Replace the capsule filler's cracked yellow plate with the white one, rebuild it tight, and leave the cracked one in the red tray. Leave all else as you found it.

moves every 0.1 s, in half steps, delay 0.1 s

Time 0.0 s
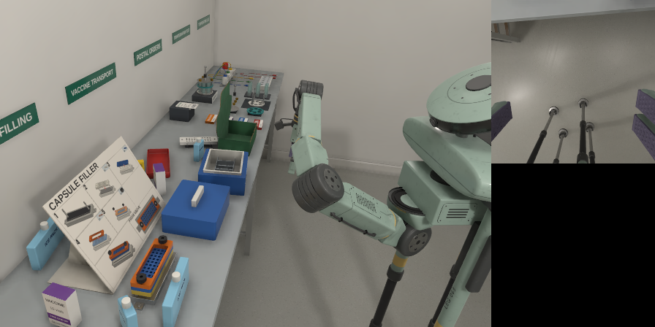C529 R552649519491599495523507597120e553619438

hold
R500494500
R500480500e500482500
R500464500e500464500
R500454500e500456500
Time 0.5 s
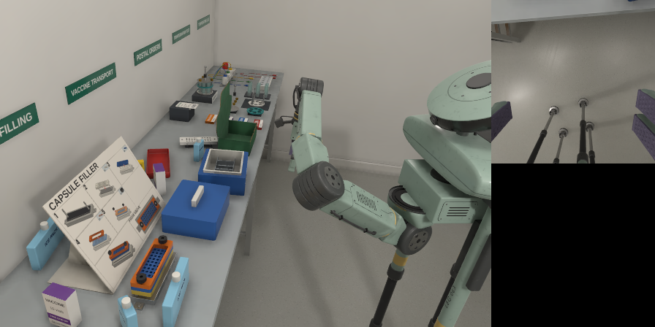C529 R552644519491599495523507597120e553615438

R500456500e502456500
R500460500e500460500
R500474500e498470498
hold
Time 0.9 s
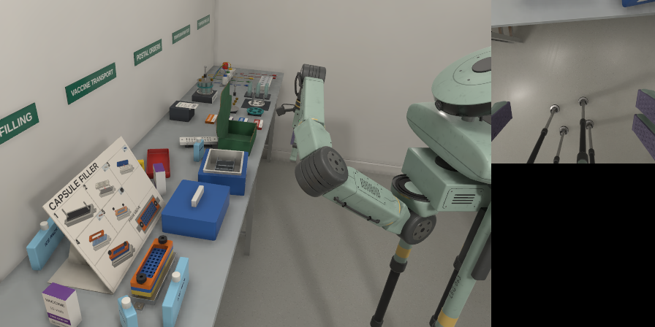C529 R552636519491599495523507597120e553606438

hold
hold
hold
hold
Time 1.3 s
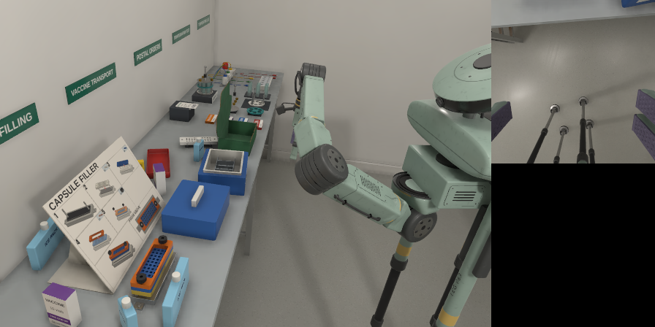C529 R552636519491599495523507597120e553606438

R491474520511508518500
R480446541522518535500
R476434549526522543500
R474432553526522545500
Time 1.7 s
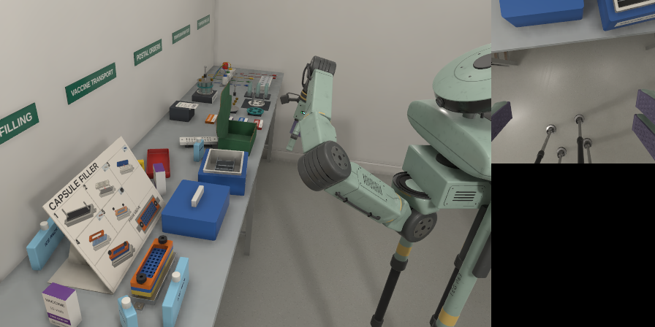C529 R548626526471595509532501595120e555603438

R474430555526522547500
R478432553526522547500e492506506
R478430555526520549500e479522513
R480432555526520547500e485518513
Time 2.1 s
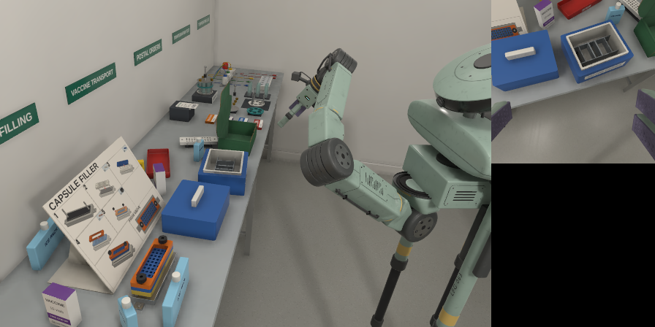C529 R543611538443575533548497588120e554603440

R482434553524518545500e481522517
R486442545520514541500e481522517
R491468528513508525500e488514509
R498490510
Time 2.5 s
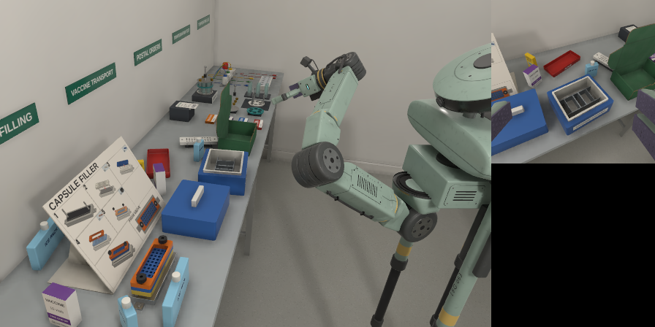C529 R540599548430552549557500582120e551606443

hold
hold
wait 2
R498502500
hold
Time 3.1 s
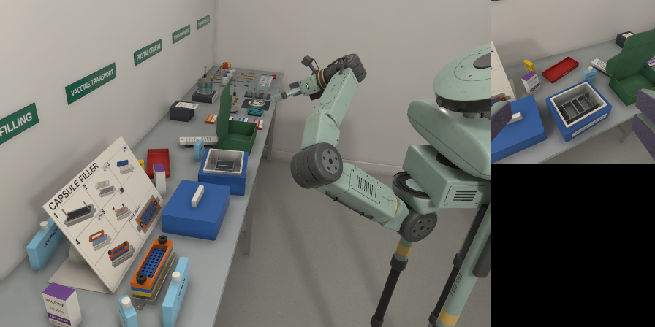C529 R540599548429551549557500582120e551607443

hold
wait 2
B502498500
B505493500
B508488500
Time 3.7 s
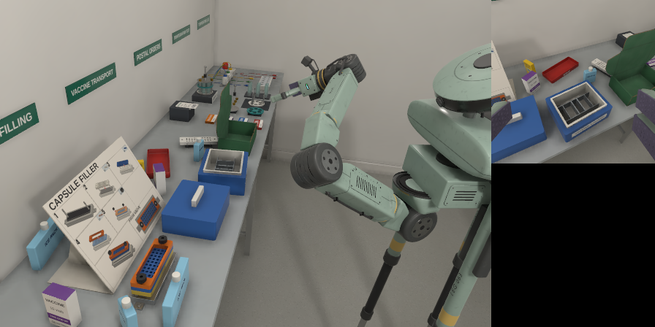C529 R539599548429551549557500582120e550607444

B511483500
B514479501
B517475501
B519471501
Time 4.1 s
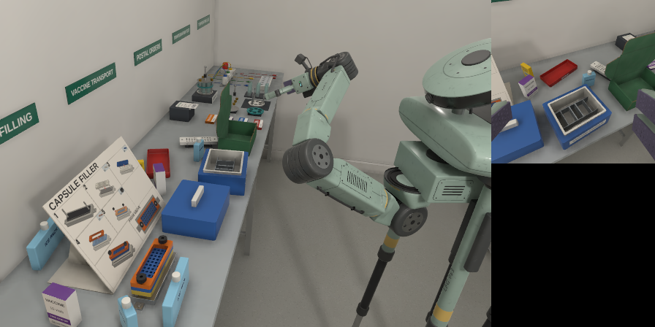C529 R533599556429551549557500582120e544607452

B522467501
B524464501
B526462500
B527461500
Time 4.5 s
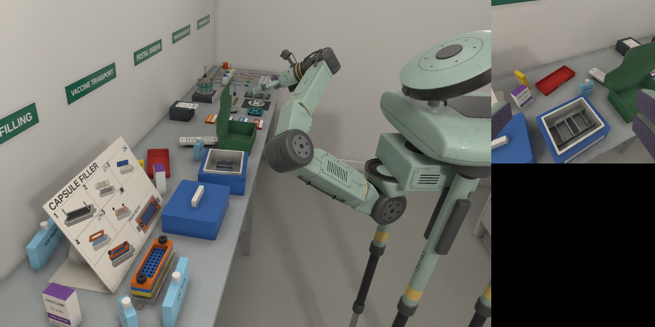C529 R522599569429551549557500582120e532607466

B528458501
B528457501
B528458501
B529458501
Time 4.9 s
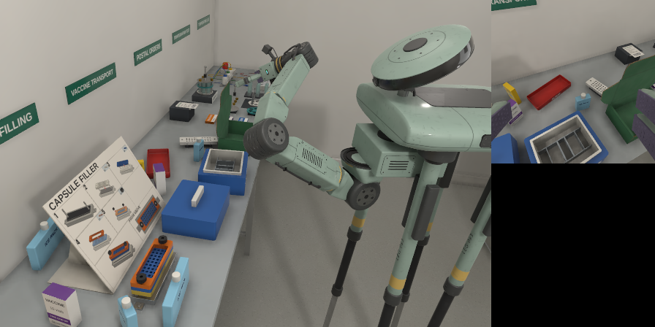C529 R508599587429551548556500583120e518607484

B528459501
B527460501
B526461501
B524464501
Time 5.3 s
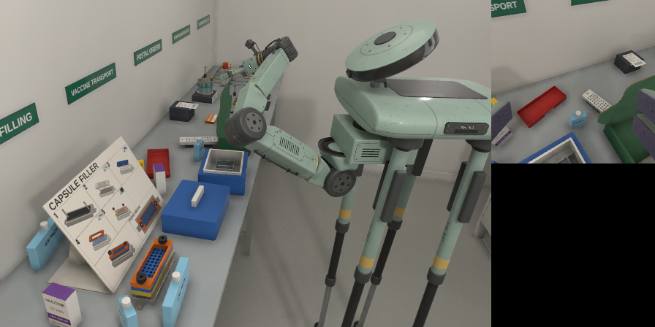C529 R494599603429551548556500583120e505607500

B522467501
B520471501
B518474500
B515478500
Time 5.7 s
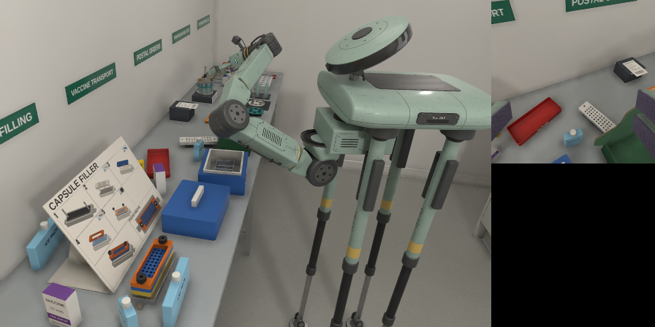C529 R483599616429551548556500583120e495607512

B512482500
B509486501
B506491501
hold
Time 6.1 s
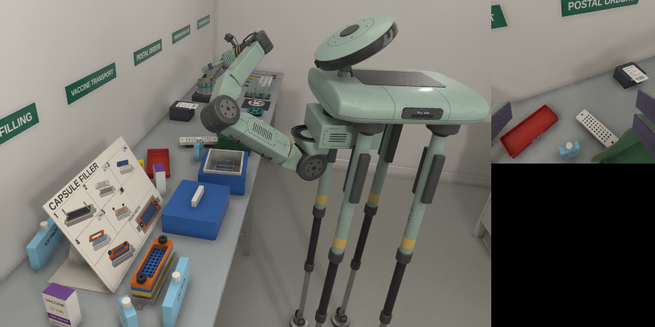C529 R477599623429551548556500583120e490607518

hold
hold
hold
hold
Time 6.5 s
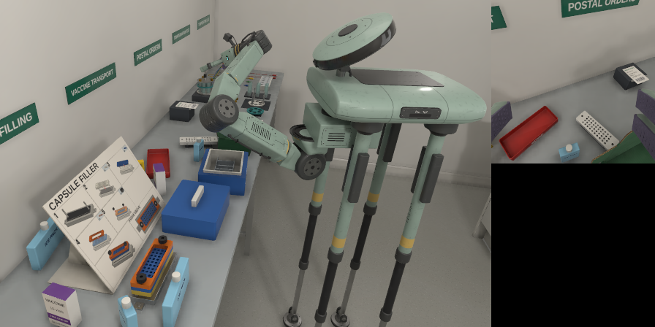C529 R477599623429551548556500583120e490607518

R476510463498490496500
R455522424498482494500
R442528402498478494500
R439530394496474492500e509532432
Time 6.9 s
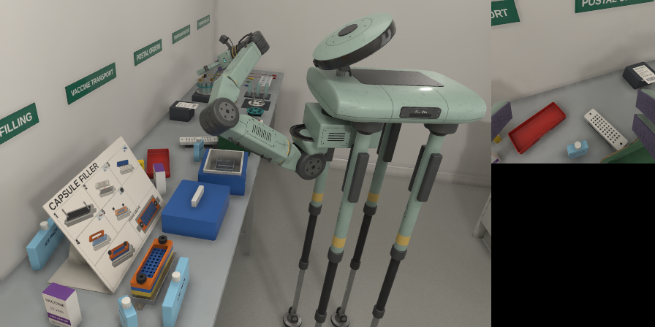C529 R470602612426554541548499588120e491611508

R441530392496472492500e513532433
R443530388498472494500e519534431
R447530386498472494500e523532433
R453530386496472494500e531524433
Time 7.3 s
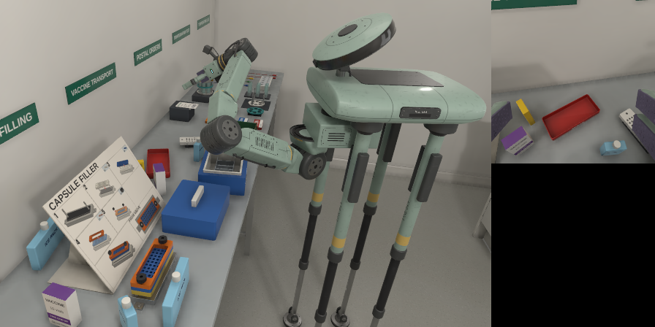C529 R456610584422559522527499596120e495619493

R459530386496472496500e555506422
R465530381498472496500e559508423
R475528381500474494500e561512429
R481530379500472494500e573504431
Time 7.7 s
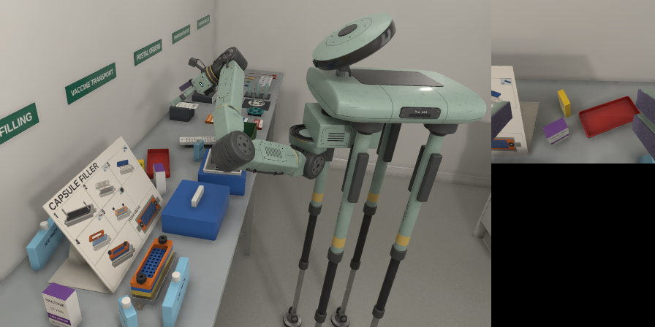C529 R449616562421561508509500600120e507622476

R489532378500472494500e569512439
R497530376500472494500e576510443
R503530376500474494500e588504444
R513530375500472494500
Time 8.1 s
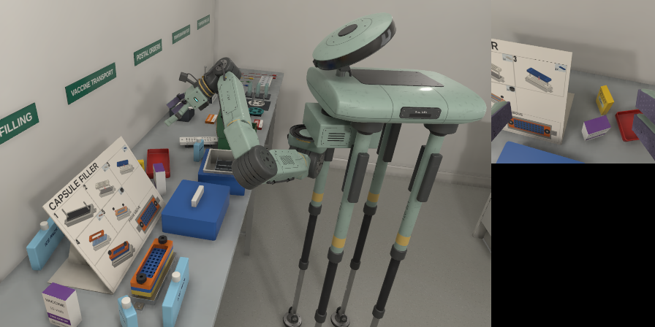C529 R447622535424565492489500599120e524624463

R521532377500472492500e582516456
R527532381502474492500e595506464
R537530382502474494500e595514466
R545528384502472494500e583524472
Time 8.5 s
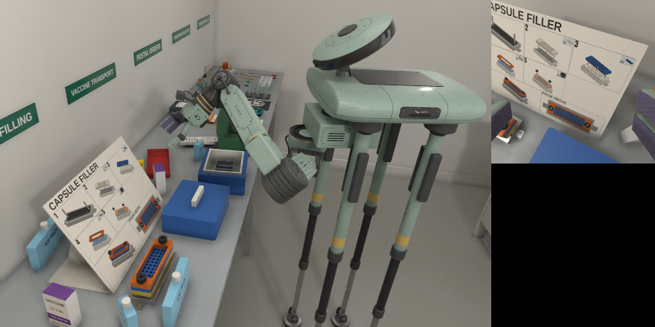C529 R452629508431568478469500595120e544627454

R547530386502472494500e597510480
R549532390502474494500e604504488
R557530389502472496500
R558530393502474496500
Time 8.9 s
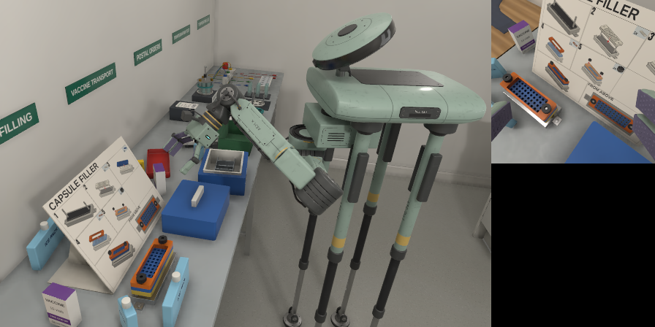C529 R463636483439571466450500587120e566631450

R552528406502476496500
R545522420500478496500
R526512453
R509504486500496500500
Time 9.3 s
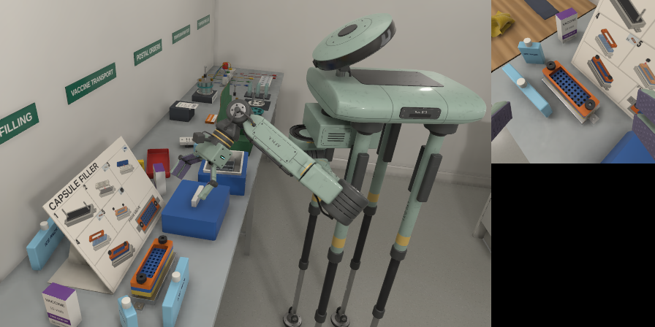C529 R474642463447573457437500577120e578637450

R500500500500498500500
hold
R498502500498504496460
R488512503485532475460
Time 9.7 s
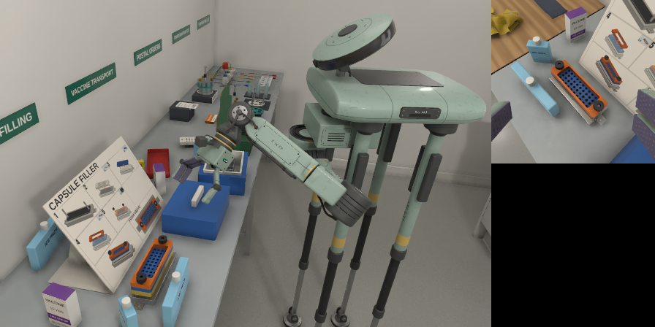C529 R475642463448573456436500577120e578637450

R476522503474560453460
R472526505470574443460
R474526505472578445460
R474524503476584449460
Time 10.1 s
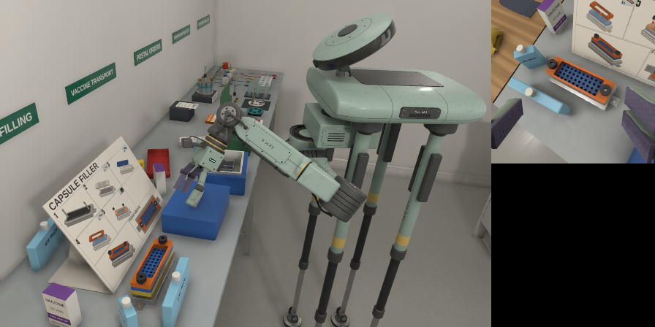C529 R470647463457583464482532593094e570631450

R472524503478584451460
R472526505480588453460e456478506
R472526507484590455468e462474508
R474526505488592458500e456488506
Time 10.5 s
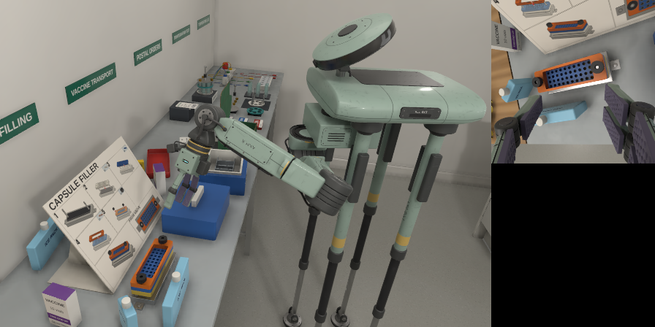C529 R464652464470592475553539575058e561627451

R474526503490592462500
R474526503493594466500
R476526503495596468500e460488510
R480530503497598472500e464494508
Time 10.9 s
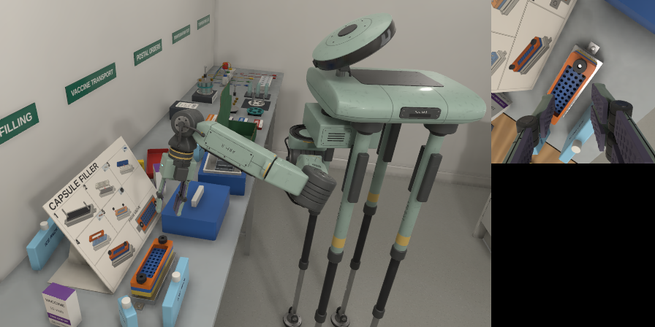C529 R458658465483597486597520517039e550627453

R484528503499598476500e464512504
R486532503499602478500e470502505
R488534503499600484500e478500505
R492534502501600486500e478516501
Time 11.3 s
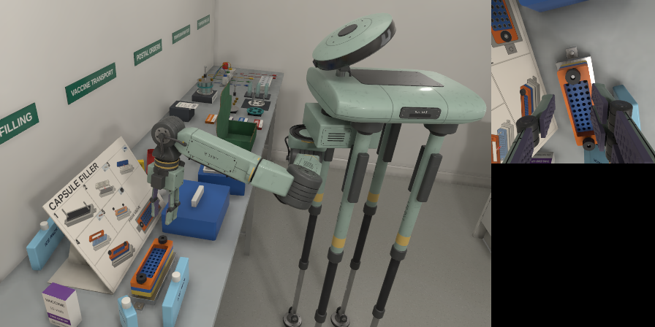C529 R454665466493600494584502446039e544628454

R494536502503604488500e484512501
R496538500504600492500e492506500
R498534500502594494500
R500522500502558496500
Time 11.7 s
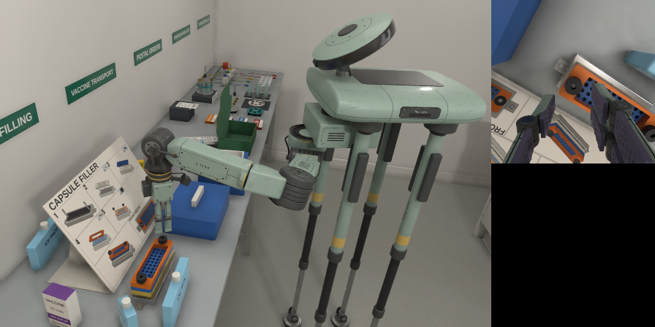C529 R453673466499600499523499403039e541631454

hold
hold
hold
hold
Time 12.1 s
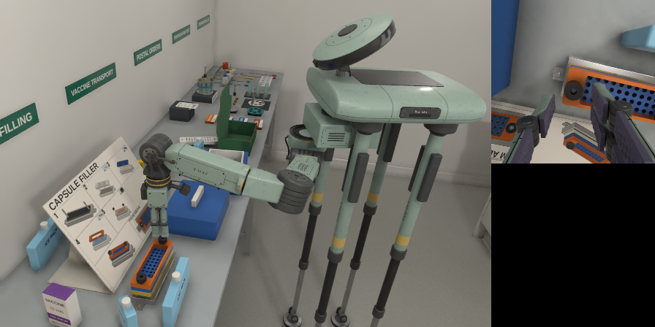C529 R453675466500600500506500400039e541632454

hold
R502498500
hold
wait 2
R500516500500508500500
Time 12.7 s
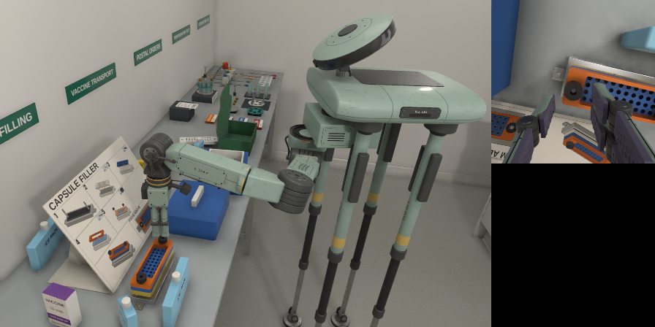C529 R454674466500600500506500400039e541632453

R502532500500514500500
R502534498500512500500
R500528500
R500524500
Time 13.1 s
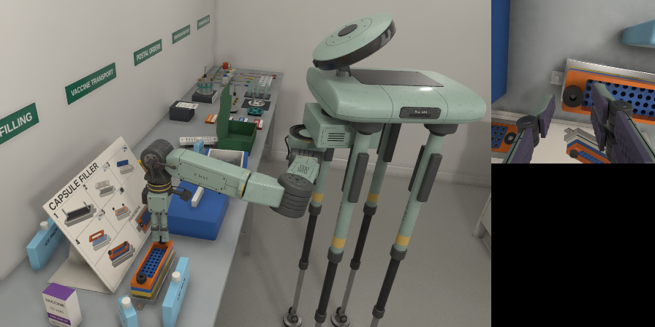C529 R454680466500600500498500400039e541635453

R500522500
hold
R500504500
R500500500500500500475
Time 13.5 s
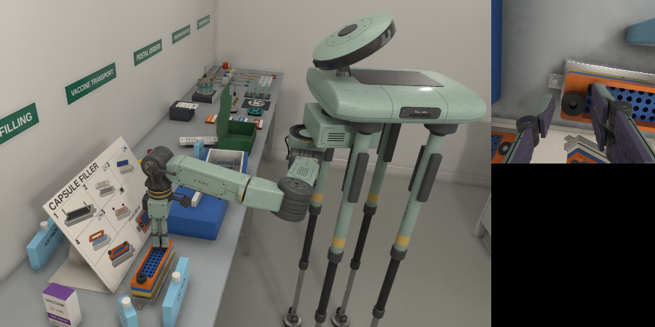C529 R454684466500600500498500400039e542637452

hold
hold
hold
hold
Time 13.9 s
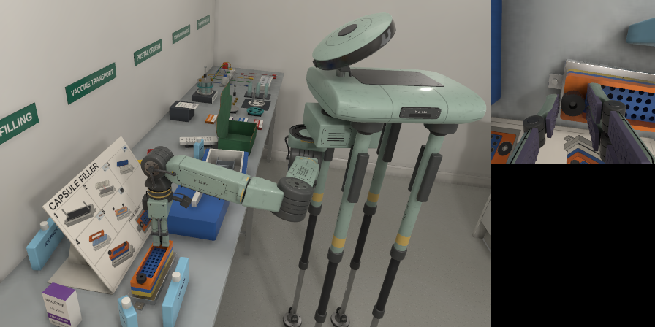C529 R454684466500600500498500400024e542637452

hold
hold
hold
hold
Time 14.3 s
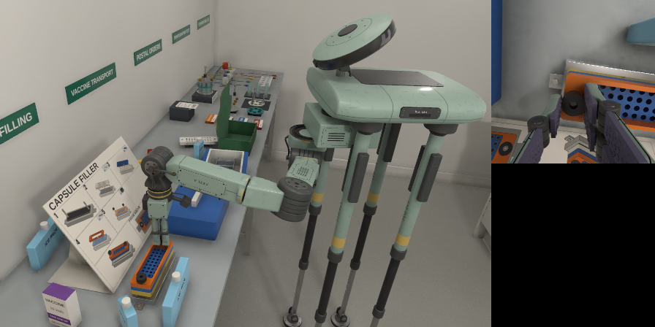C529 R454684466500600500498500400023e542637452

hold
R500500498500450500500
R500500498500400500500
R500500500500386500500
R500500500500382500500
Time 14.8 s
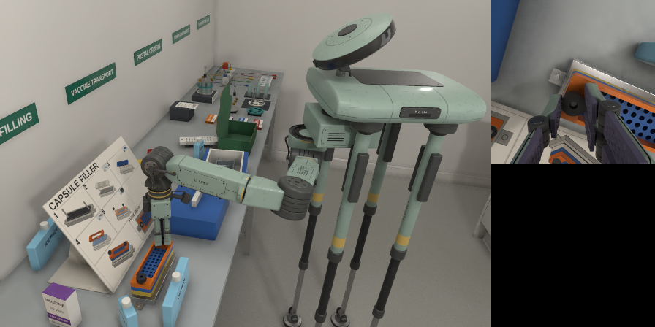C529 R454684466500600500544500410023e542635453

R500500500500380500500
R502500500498382500500
R502500500498382500500
R502500500500382500500
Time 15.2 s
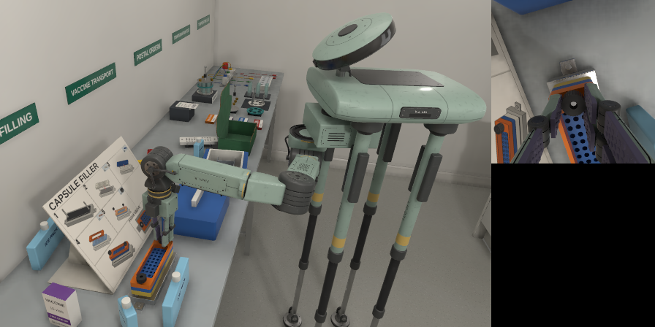C529 R454684466500600500598500478023e543631453

R500500500500380500500
R500500500500380500500
R500500500500384500500
R500500500500382500500
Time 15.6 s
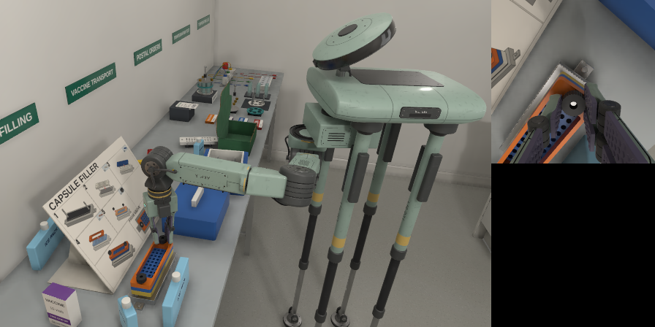C529 R454684466500600500578500562023e543626455

R500500500500380500500
R500500500500380500500e500494502
R500500502500384500500
R500500502498382500500e500504498
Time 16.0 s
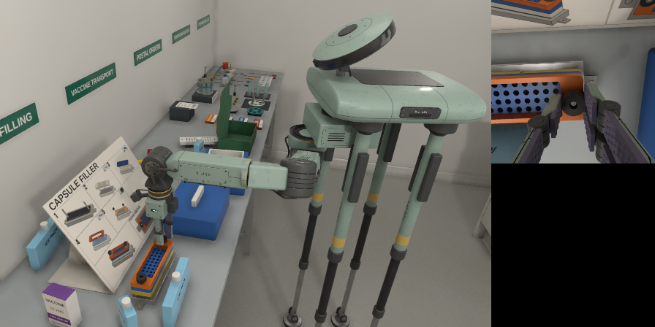C529 R454684466500600500500500600023e544622456

R500500500498380500500e500510496
R500500500500382500500
R498500500500382500500e500498502
R498500500500382500500e500502500
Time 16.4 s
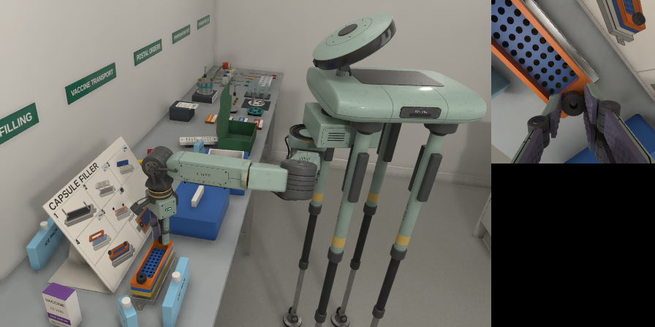C529 R454684466500600500422500562023e544623455

R498500500500382500500e500496502
R498500500500382500500e500504498
R498500500500382500500
R500500500500380500500e500488504
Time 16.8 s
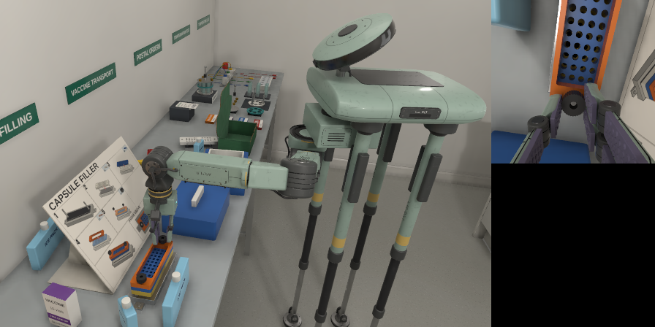C529 R454684466500600500402500478023e544622456

R500500500500382500500
R500500500500392500500
R500502498500434500500
R500502498500478500500
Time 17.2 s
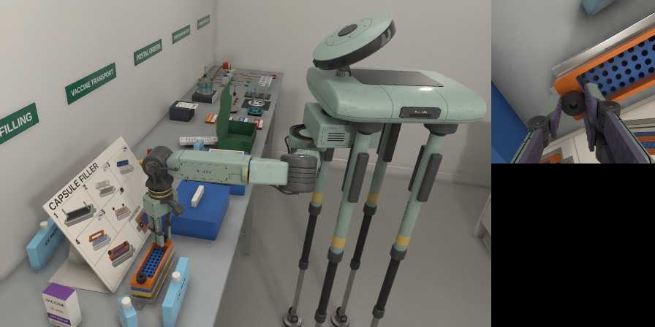C529 R454684466500600500450500414023e544618457

hold
hold
R500502500500548500510
R500502500500598500509
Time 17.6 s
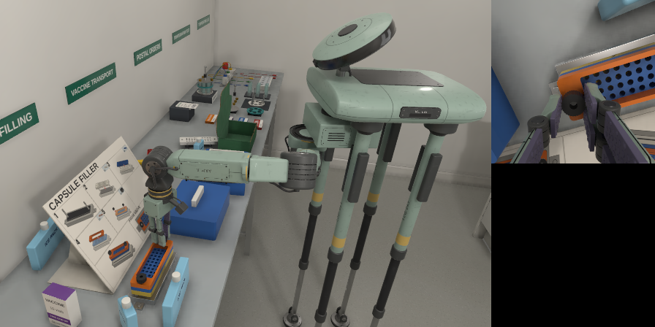C529 R454684466500600500449500414023e544619457

R500500498500616500500
R500500500500616500500
R500500500498614500500
R500500500498616500500
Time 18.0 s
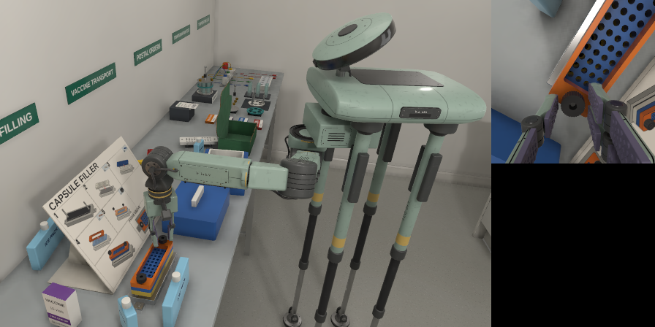C529 R454684466500600500402500482033e544625455

R500500500500616500500
R500500502500618500500
R500500500500620500500
R500500500500614498500
